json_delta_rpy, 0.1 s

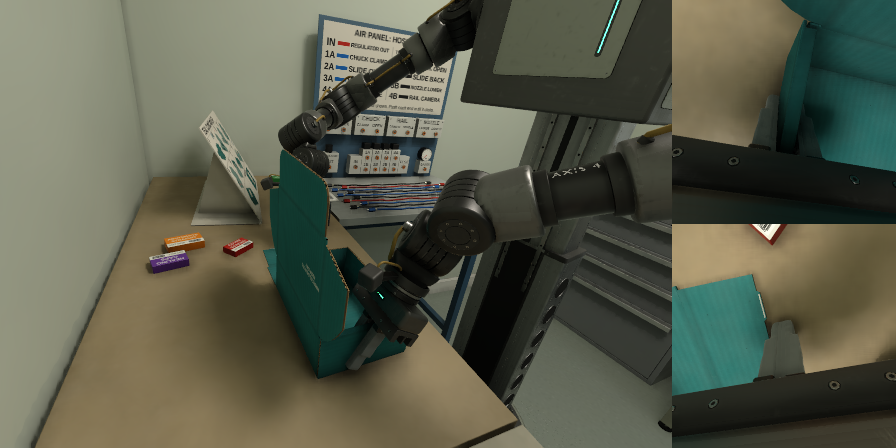R 513 -309 14, 26 -4 -96, -14 -99 0, 0. L 577 87 23, 50 -7 -86, -14 -99 0, 13. Base. Camera 812 351 394, -52 -75 -41, -84 53 10

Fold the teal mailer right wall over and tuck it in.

{"right": {"position": {"x": 0.8, "y": 3.4, "z": -0.4}, "grip": 0.03}}
